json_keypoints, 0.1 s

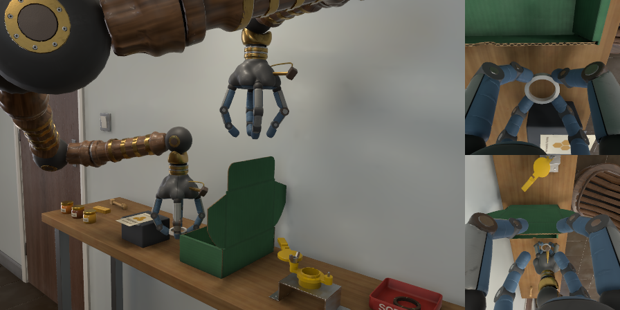R 603 93 1240, -1 0 -100, -88 48 0, 70, tips 0 -45 179, 44 0 179, -1 45 179, -44 0 179. L 509 337 910, 0 0 -100, -48 -88 0, 49, tips 0 33 177, 34 0 176, 0 -36 176, -35 1 176. Base. Camera 26 -686 1317, 55 82 -15, 84 -55 3
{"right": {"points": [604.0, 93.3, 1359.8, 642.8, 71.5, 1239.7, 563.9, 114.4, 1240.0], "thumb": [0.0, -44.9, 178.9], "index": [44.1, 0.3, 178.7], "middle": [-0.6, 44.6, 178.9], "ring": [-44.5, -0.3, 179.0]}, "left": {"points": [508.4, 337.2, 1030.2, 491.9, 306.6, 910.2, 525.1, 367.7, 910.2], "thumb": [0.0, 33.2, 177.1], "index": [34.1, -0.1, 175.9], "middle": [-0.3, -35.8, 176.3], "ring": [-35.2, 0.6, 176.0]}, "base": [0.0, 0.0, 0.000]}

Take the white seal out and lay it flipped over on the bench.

{"right": {"points": [604.1, 93.4, 1359.7, 642.8, 71.5, 1239.6, 563.9, 114.4, 1239.9], "thumb": [0.0, -44.8, 178.4], "index": [44.1, 0.3, 178.0], "middle": [-0.6, 44.1, 178.2], "ring": [-44.8, -0.3, 179.1]}, "left": {"points": [508.7, 337.0, 1024.2, 495.7, 313.1, 904.2, 521.8, 360.9, 904.2], "thumb": [0.0, 0.3, 157.1], "index": [-7.7, 0.9, 149.9], "middle": [-0.7, 9.0, 146.4], "ring": [7.0, 1.9, 149.0]}}
